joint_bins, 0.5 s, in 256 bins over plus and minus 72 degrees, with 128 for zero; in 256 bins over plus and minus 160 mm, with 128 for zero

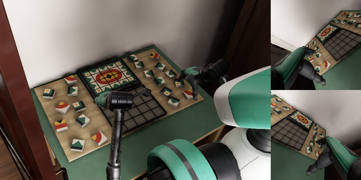R joints 18 11 -14 127 4 -103 18, 451 -153 251, 0 0 -100, 100 0 0, 96, tips 15 -12 123, 21 106 124, 4 106 125, -13 107 122, -28 104 102. L joints 16 20 -8 131 15 -104 20, 438 199 263, 0 0 -100, -100 0 0, 96, tips 15 12 123, 21 -106 124, 4 -106 125, -13 -107 122, -28 -104 102. Torso joints 330. Base. Camera -153 442 1070, 60 -34 -72, -43 -90 7

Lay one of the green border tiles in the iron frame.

128 128 127 128 127 128 128 255 128 128 128 128 128 128 128 128 128 128 128 128 128 128 128 127 128 129 128 129 129 128 255 128 128 128 128 128 128 128 128 128 128 128 128 128 128 128 128 140 46 138
